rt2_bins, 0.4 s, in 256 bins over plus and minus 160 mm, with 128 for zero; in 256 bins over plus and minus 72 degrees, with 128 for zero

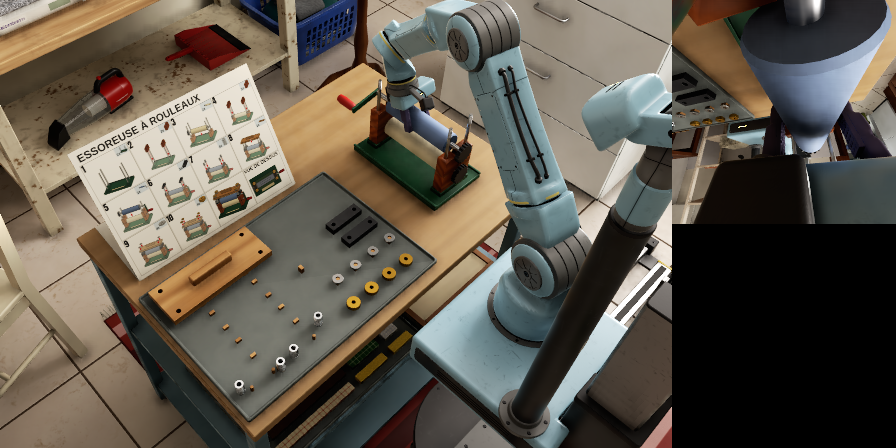R 516 -136 135, -34 2 -94, -3 -100 -1, 47. Base. Camera -168 756 1168, 45 -43 -78, -69 -72 0

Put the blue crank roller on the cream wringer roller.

0 128 128 114 128 128 128 123 128 128 128
